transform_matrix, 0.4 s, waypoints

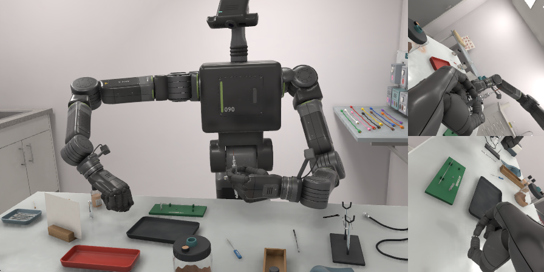R 383 -378 29, 2 6 -100, 34 94 6, 0, tips 18 36 106, 19 52 108, 7 44 69, -10 41 61, -21 40 56. L 433 -50 173, -67 -72 18, -73 68 0, 0, tips 18 -35 106, 19 -54 108, 7 -45 63, -10 -43 56, -22 -42 51. Base. Camera 1378 -68 502, -97 -5 -24, -4 100 -4
right matrix: -0.941 0.339 0.016 0.383 0.339 0.939 0.055 -0.378 0.003 0.057 -0.998 0.029; gripper: 0.000; thumb: 0.018 0.036 0.106; index: 0.019 0.052 0.108; middle: 0.007 0.044 0.069; ring: -0.010 0.041 0.061; little: -0.021 0.040 0.056
left matrix: 0.122 -0.733 -0.669 0.433 0.129 0.680 -0.721 -0.050 0.984 0.001 0.177 0.173; gripper: 0.000; thumb: 0.018 -0.035 0.106; index: 0.019 -0.054 0.108; middle: 0.007 -0.045 0.063; ring: -0.010 -0.043 0.056; little: -0.022 -0.042 0.051
base: 0.000 0.000 0.000

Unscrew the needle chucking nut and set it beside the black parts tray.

right matrix: -0.940 0.341 0.016 0.385 0.341 0.938 0.056 -0.378 0.004 0.058 -0.998 0.001; thumb: 0.018 0.039 0.105; index: 0.020 0.050 0.107
left matrix: 0.122 -0.733 -0.669 0.433 0.130 0.680 -0.721 -0.049 0.984 0.001 0.179 0.173; thumb: 0.021 -0.055 0.094; index: 0.024 -0.034 0.090; ring: -0.010 -0.042 0.057
